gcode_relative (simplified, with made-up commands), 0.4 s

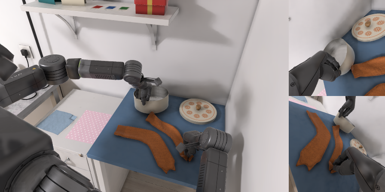R 488 -349 25, 2 2 -100, 71 70 3, 0, tips 14 41 125, 20 51 126, 5 50 126, -13 47 122, -27 49 110. L 615 -75 85, -10 0 -100, -99 -11 10, 0, tips 15 -38 124, 21 -51 124, 4 -51 125, -12 -62 121, -28 -49 109. Base. Camera -32 -460 681, 69 41 -60, 52 -86 0

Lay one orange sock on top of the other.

T1 G91 G1 X4.1 Y1.6 Z-1.5 A-0.4 B0.0 C1.2 S0.0
